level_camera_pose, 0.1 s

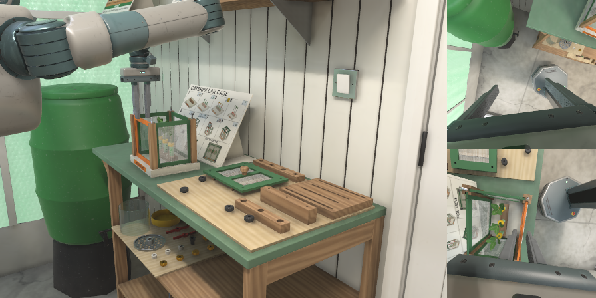R -288 255 1385, 0 100 0, -86 0 -51, 26. L -772 118 1493, 0 100 0, 86 0 -52, 128. Base. Camera 456, 0 26 96, 100 0 0
R428564596500600500414500449026 L307530623500600500586500448128 B500500500

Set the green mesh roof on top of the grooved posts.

R433557594500600500418500443026
